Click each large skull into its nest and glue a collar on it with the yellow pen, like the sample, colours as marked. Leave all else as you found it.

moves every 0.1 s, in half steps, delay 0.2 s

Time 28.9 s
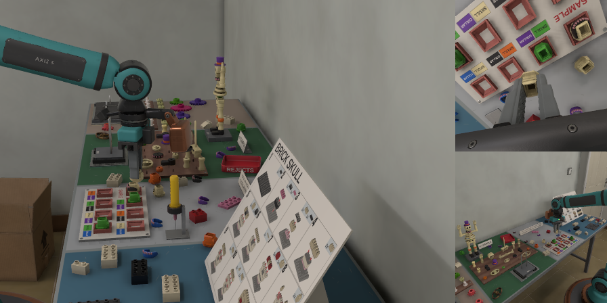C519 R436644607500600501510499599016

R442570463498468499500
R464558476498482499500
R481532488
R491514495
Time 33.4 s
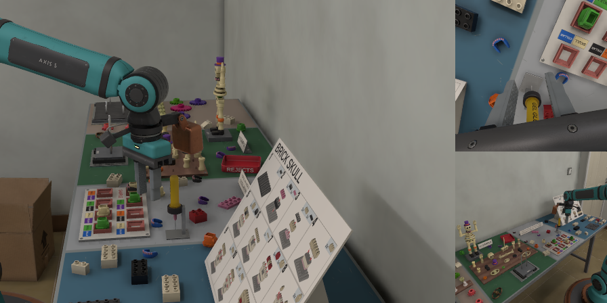C519 R458641564500600502427499568037

R616552490497466501500
R615560515498470499500
R593556525498478499500
R564544522498484499500
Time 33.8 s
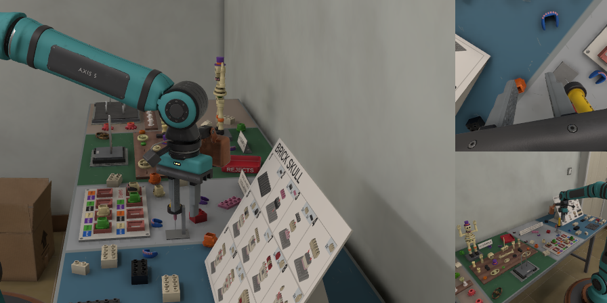C519 R478649559499600501413499550037

R533524515
R513510506
hold
R497498501501500498500
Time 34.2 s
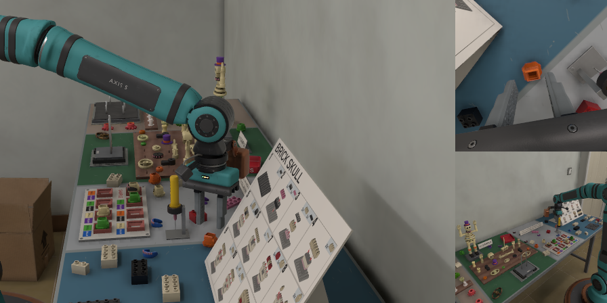C519 R486655562499600500410499544037

hold
hold
hold
hold
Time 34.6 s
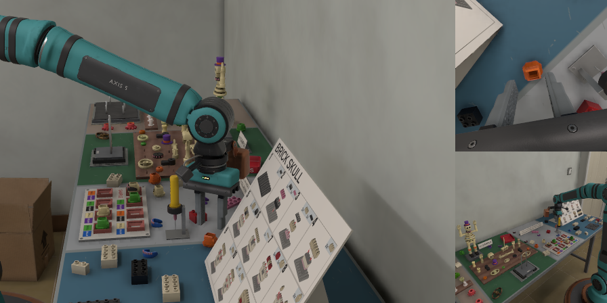C519 R486655562500600500410499544037

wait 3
R499510504
R499524504
R499536504
R497538501
R497534501
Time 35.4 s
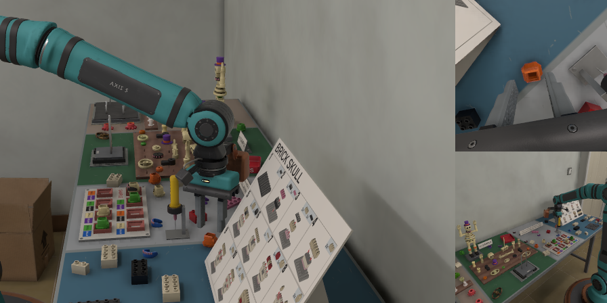C519 R486659563500600500410499544037

R498528499
R498518499
hold
R497500501
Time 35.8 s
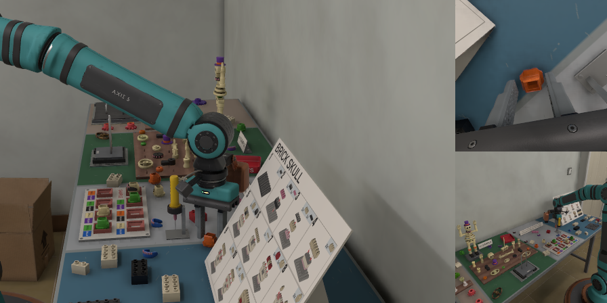C519 R486665563500600500410499544037

hold
hold
R499498502498500499463
hold
hold
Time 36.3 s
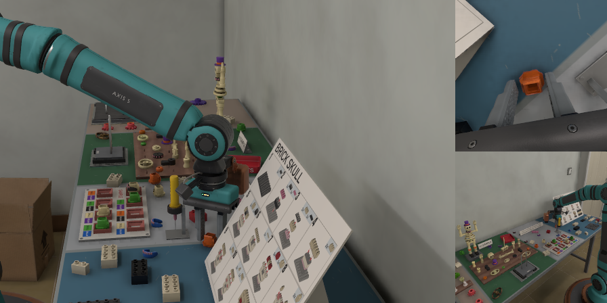C519 R486665563500600500410500544032

hold
R498488499
R498470499
R499446510
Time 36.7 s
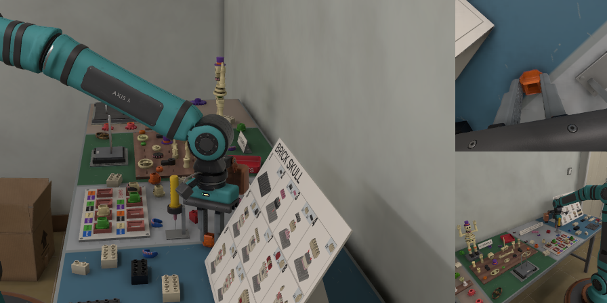C519 R486665563500600500410500544024

R502426528500496500500
R502412555500492500500
R501406584500488500500
R491414604502486501500
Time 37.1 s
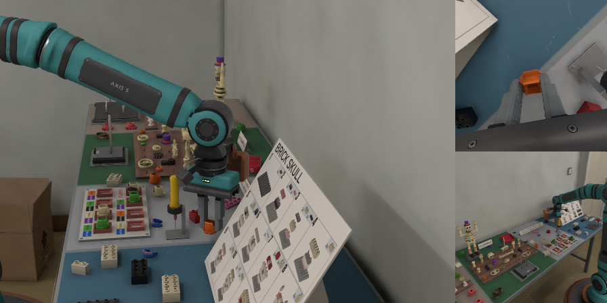C519 R487654567500600500409500542024

R477432612502482501500
R455458610502480501500
R429478606503478499500
R404496600503476499500
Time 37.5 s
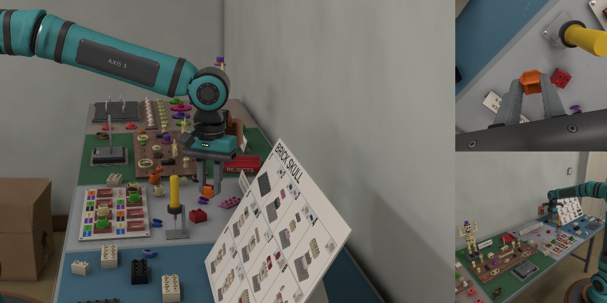C519 R483642585500600500406500533024

R385508594500474500500
R376516589500474500500
R373518586502476501500
R371520583502476501500
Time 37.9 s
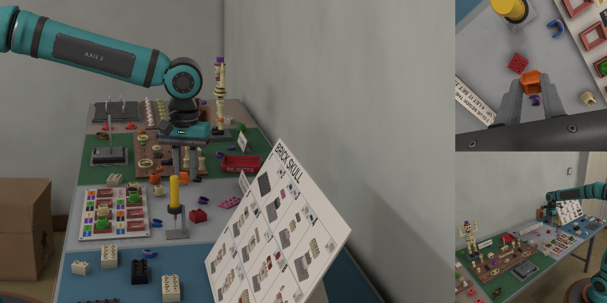C519 R466642601500600499402501518024

R369522583502476501500
R369526583501474503500
R370532581501474503500
R375540578501474503500
